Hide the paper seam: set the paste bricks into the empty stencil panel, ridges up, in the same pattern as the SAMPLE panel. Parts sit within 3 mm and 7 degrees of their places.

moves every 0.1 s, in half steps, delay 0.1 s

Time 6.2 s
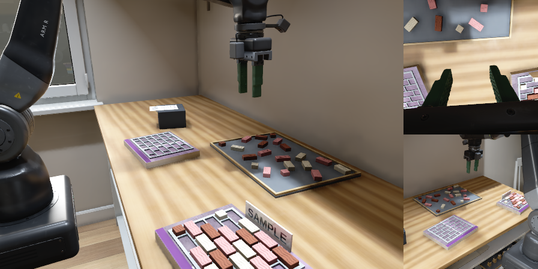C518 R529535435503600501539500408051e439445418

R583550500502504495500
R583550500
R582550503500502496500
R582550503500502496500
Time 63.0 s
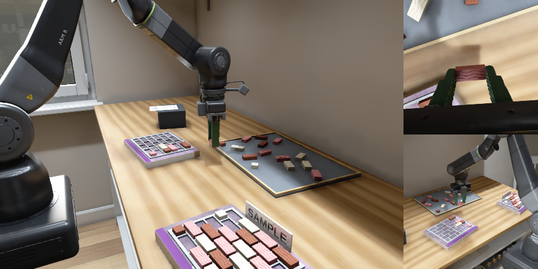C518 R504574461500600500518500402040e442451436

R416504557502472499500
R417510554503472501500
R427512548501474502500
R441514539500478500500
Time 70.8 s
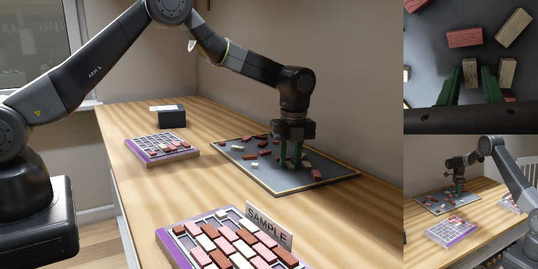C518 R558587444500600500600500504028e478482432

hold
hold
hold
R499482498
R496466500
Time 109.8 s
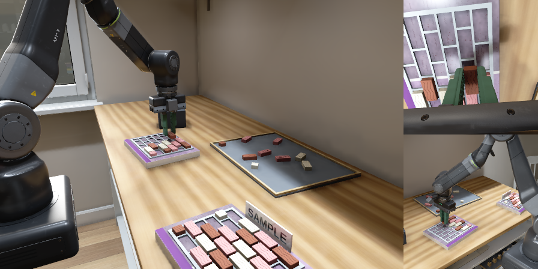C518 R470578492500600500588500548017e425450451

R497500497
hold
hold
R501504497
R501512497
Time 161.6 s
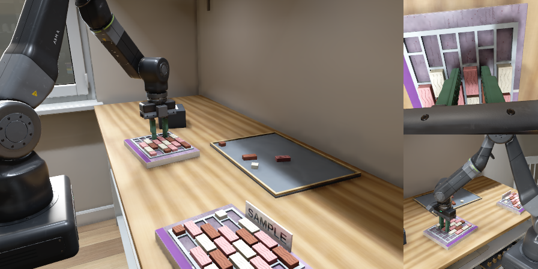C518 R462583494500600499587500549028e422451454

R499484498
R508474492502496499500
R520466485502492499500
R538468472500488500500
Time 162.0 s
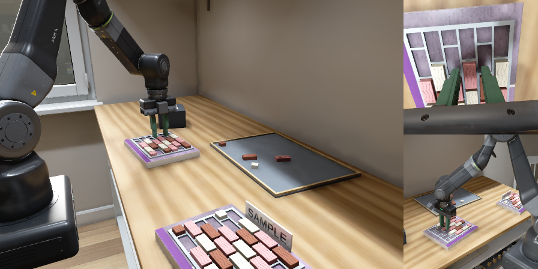C518 R463579493500600500586500551028e421450452

R557478460500482500500
R570488450500476500500
R576494445500476500500
R581498445500476500500
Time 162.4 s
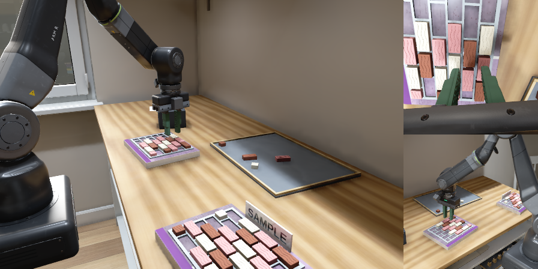C518 R476575485500600500578500563028e426448446

R582498444500476500500
R582498442499476498500
R582498442499476498500
R582496442499476498500
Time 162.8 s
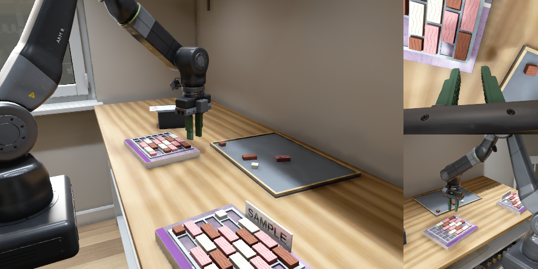C518 R494575473500600500565500576028e436450442

R582496442499476498500
R582498442500476500500
R580500443500476500500
R581506445499476498500
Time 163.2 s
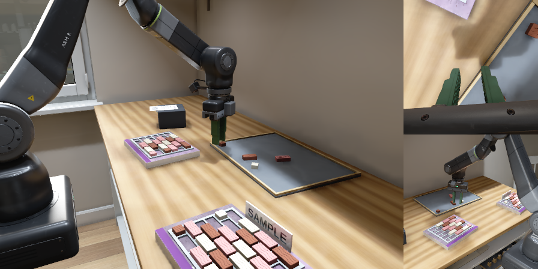C518 R512575460499600500550500587028e446454437

R581514445499476498500
R573520448499476498500
R561524455500478500500
R545522467502484499500
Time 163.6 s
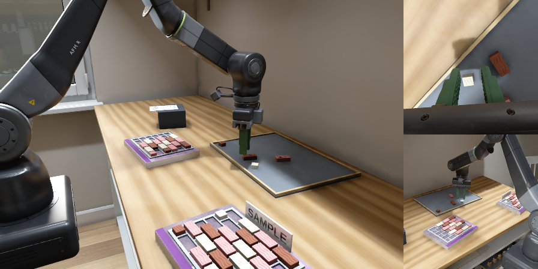C518 R529578449500600500533500594028e458460433

R527518482501490497500
R510508493
R501502497
hold
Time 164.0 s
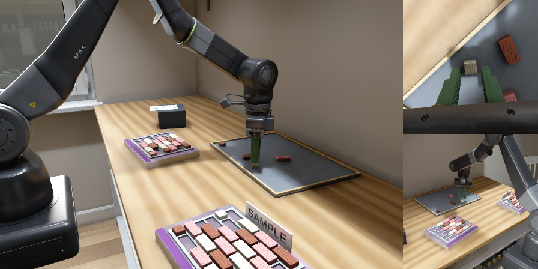C518 R534582445500600500527500596028e463464432

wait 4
R496500502
hold
R498498501
hold
hold
R497506499
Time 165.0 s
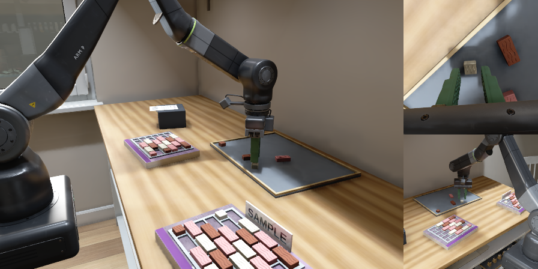C518 R534582446500600500527500596028e463464432

R497514499
R498518501
R500516500
R500512500500502500500
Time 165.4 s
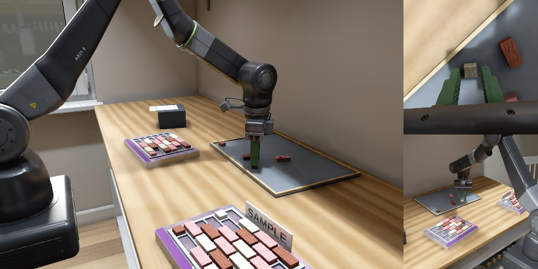C518 R534584446500600500527500596028e464466432

R499508498
R497504499500500500500
hold
hold
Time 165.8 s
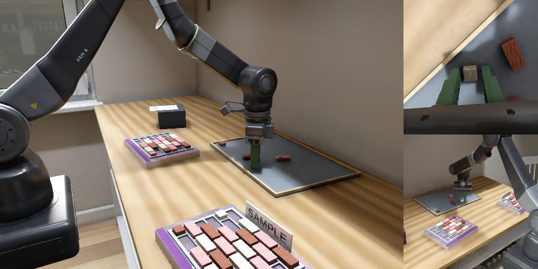C518 R534587445500600500528500596028e465467433

R500498500500500500472
hold
hold
hold
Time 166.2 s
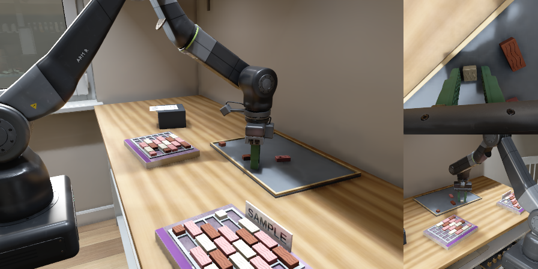C518 R534587446500600500528500596019e466467433

hold
hold
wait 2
R497484499
R496466502
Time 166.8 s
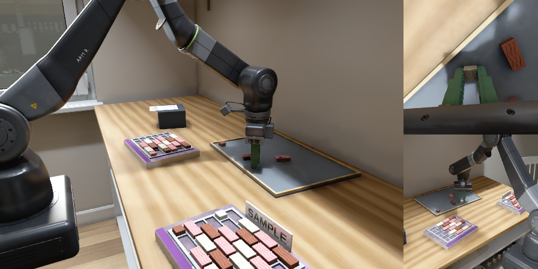C518 R534586446500600500528500596017e466467433

R487452510500504500500
R474446520500508500500
R453458536500516500500
R436474552500522500500
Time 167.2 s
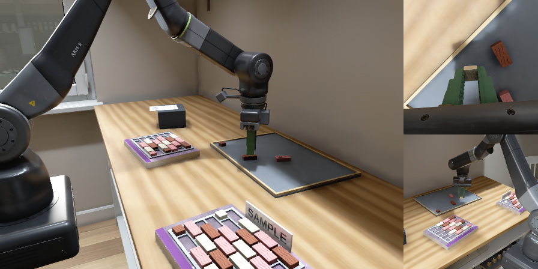C518 R530576449500600500532500595017e460462432

R423490564500522500500
R417496569500524500500
R415498570501524502500
R415496570501524502500
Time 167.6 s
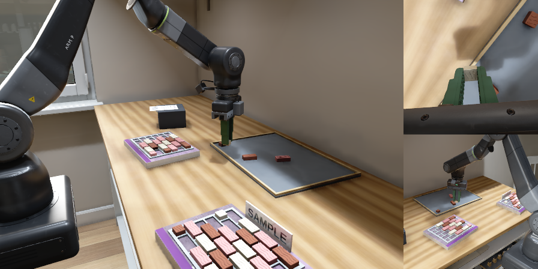C518 R514574463501600500549500587017e449456437

R414498568501524502500
R413498569500524500500
R413498571500524500500
R415498570501524502500
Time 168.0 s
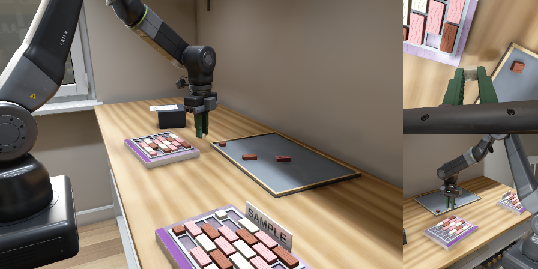C518 R495574478500600500564500577017e438452443

R415498570501524502500
R415500570500524500500
R416506568500524500500
R419510564503524501500
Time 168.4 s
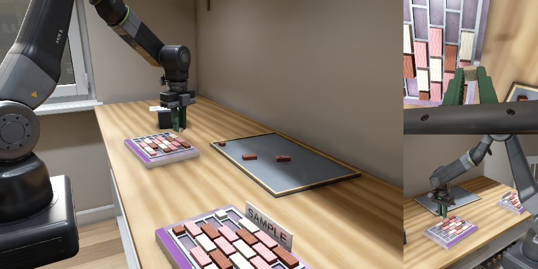C518 R477574494500600499577500564017e428451450

R427512558503524501500
R440512548501520502500
R463512530501512502500
R481508513500506500500
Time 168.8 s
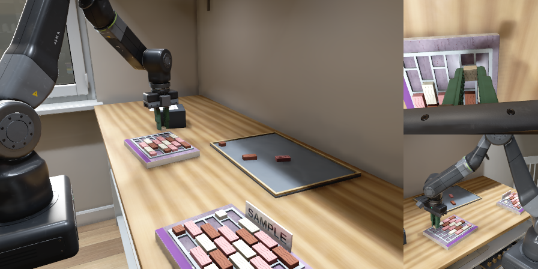C518 R462578506500600500586500551017e421452456

R493502503500504500500
hold
hold
hold
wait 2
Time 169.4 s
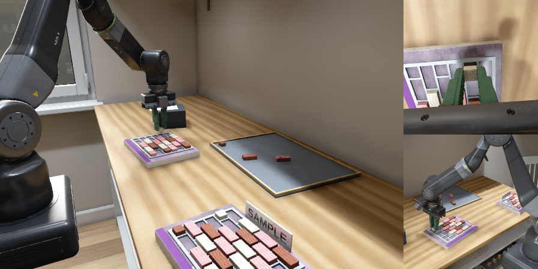C518 R461578507500600499587500549017e420453458

R500498496
hold
R500498496
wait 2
R499506498
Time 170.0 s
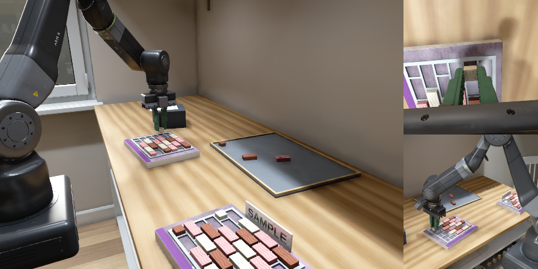C518 R461578507500600499587501549017e420453458

R499514498
R499514498
R499510498502500499500
R499508498
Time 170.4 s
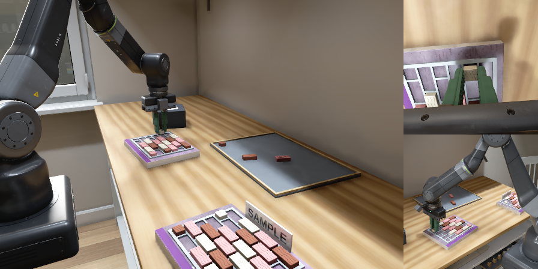C518 R461581507500600499587501549017e421454459

R499506498
R499504498
R499502498
hold
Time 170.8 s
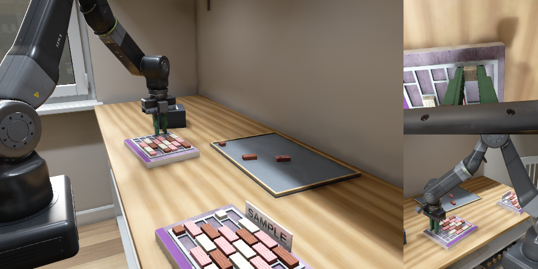C518 R461583507500600500587500549017e421455460

hold
R498500496500500500511
hold
hold
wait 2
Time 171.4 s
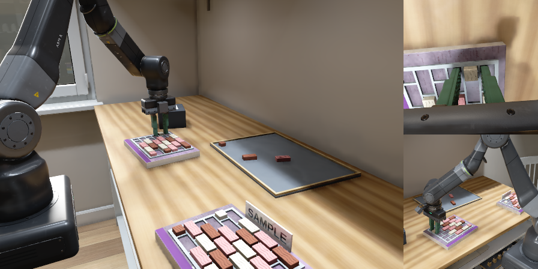C518 R461583507500600500587500549028e421455460

hold
R501492497
R501484497
R505474496500504500500
R511466491500512500500
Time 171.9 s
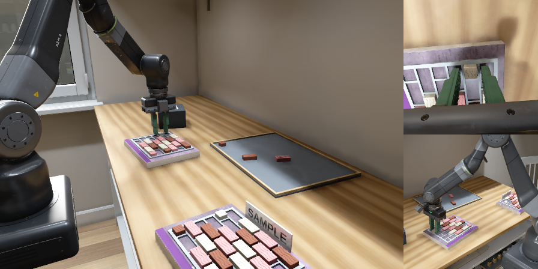C518 R461581507500600500587500549028e421454459

R521468482500520500500
R531478476500528500500
R540488471500534500500
R546496466500538500500
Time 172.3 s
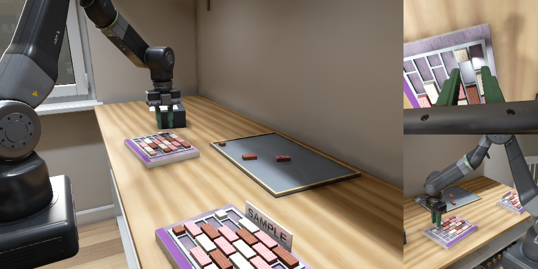C518 R467575503500600500595500533028e422452455

R548498466500538500500
R548498466500538500500
R547498464500538500500
R547498464500538500500
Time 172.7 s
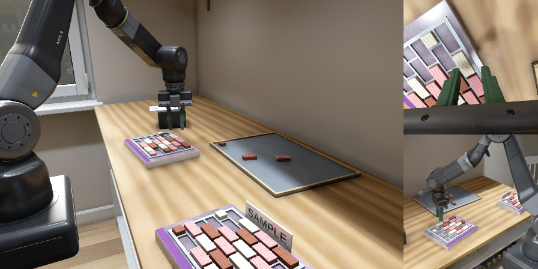C518 R477575496499600500600501504028e427452452

R548496466499538498500
R548496466499538498500
R546498465500536500500
R546498465500536500500
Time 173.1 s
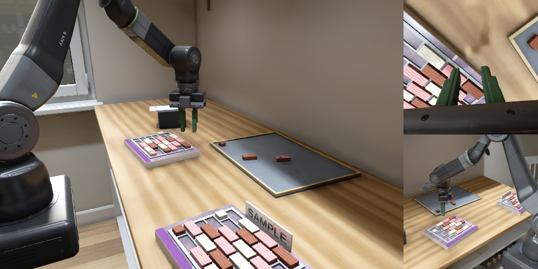C518 R488575489500600500597500475028e433453449

R546498466500538500500
R548498466500538500500
R548498466499538498500
R548498466499536498500
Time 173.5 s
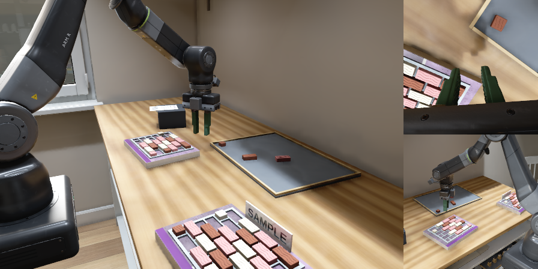C518 R499575482499600500586501449028e439454446

R546498465500536500500
R546498466500538500500
R546498466500538500500
R548498466500538500500
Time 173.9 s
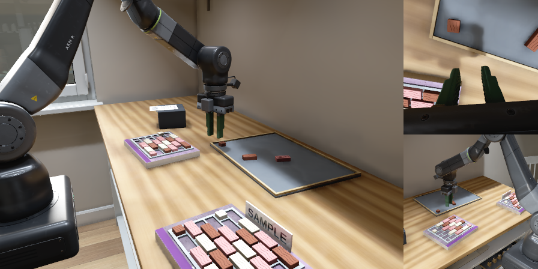C518 R509575474499600500568500427028e445456444

R547498464499538498500
R546500466499536498500
R546506466500536500500
R546514466500538500500
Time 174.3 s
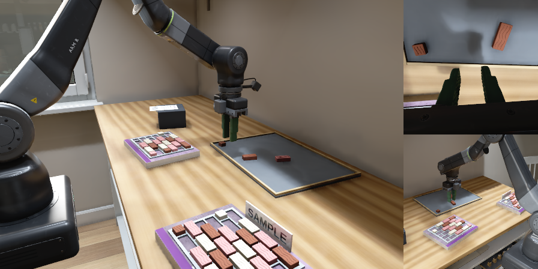C518 R520575467499600500545500411028e451459441

R544520470500536500500
R536524473499532498500
R526522480499526498500
R515516489502516499500
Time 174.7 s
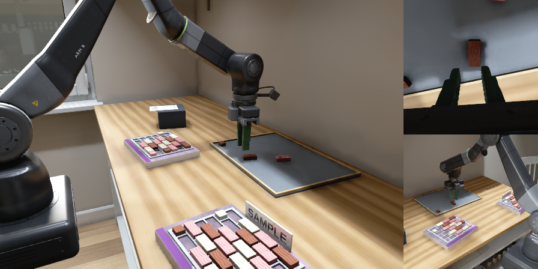C518 R529580461499600500520500402028e459464439

R505510496502508499500
hold
hold
hold
hold
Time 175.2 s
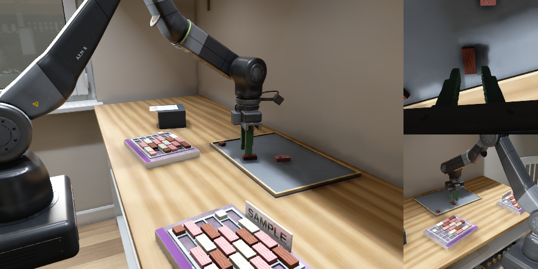C518 R530582460500600500515500401028e461465439

hold
R498498501
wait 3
R497508499
R497516499
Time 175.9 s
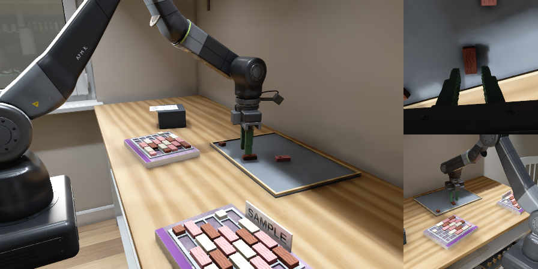C518 R530582460500600500515500401028e461465439

R497518499
R498516501
R498512501
R499508498
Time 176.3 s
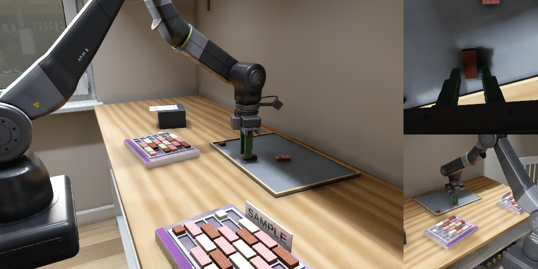C518 R530586460500600500515500401028e462467440

R499504498
hold
hold
R499498498500500500472
hold
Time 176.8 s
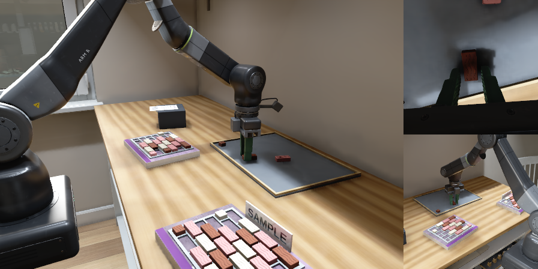C518 R530587460500600500515500401028e463468440

hold
R498498501
hold
hold
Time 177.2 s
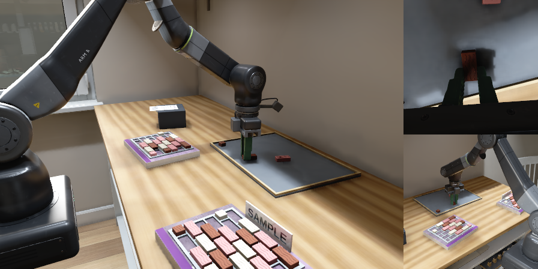C518 R530587460499600500515500401017e463468440

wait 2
R499482498
R497466499
R486452504500506500500
R473448512500514500500
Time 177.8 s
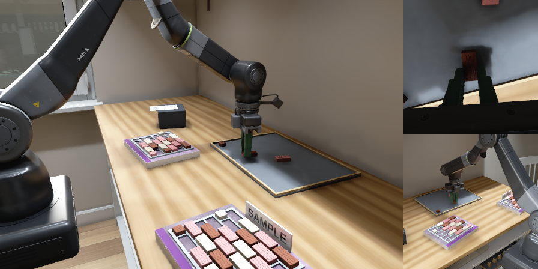C518 R530583460500600500515500401017e461466439

R451458522500524500500
R432476530500532500500
R420488537500536500500
R415494540500538500500
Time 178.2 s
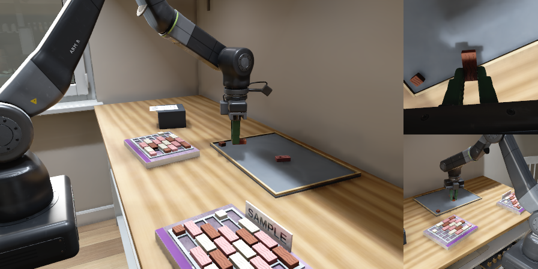C518 R520575465500600500498500400017e452459439

R411498541500538500500
R411498541501538502500
R411498541501538502500
R411498541501538502500
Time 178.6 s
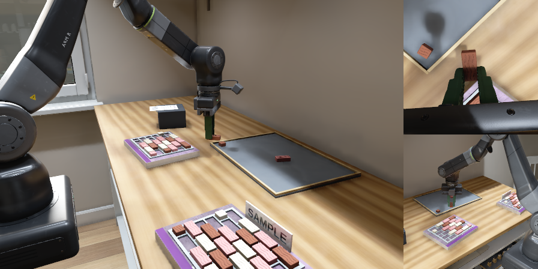C518 R501574474500600500470500405017e441453442

R410498540500538500500
R410498540500538500500
R410498540501538502500
R411500541501538502500
